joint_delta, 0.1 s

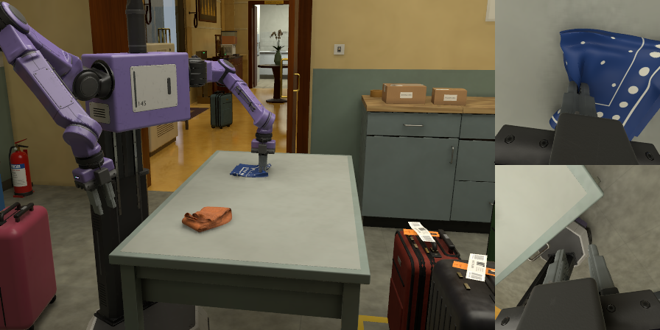R joints 167 52 -26 127 -45 -39 21, 341 -376 251, 1 21 -98, -3 -98 -21, 30. L joints 89 114 53 127 -93 -73 -21, 249 449 157, -2 -1 -100, -86 -51 3, 4. Torso joints 797. Base. Camera 1386 -1075 682, -60 76 -26, 78 62 0

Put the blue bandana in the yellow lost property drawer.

L495515495515482507502496 B500500500
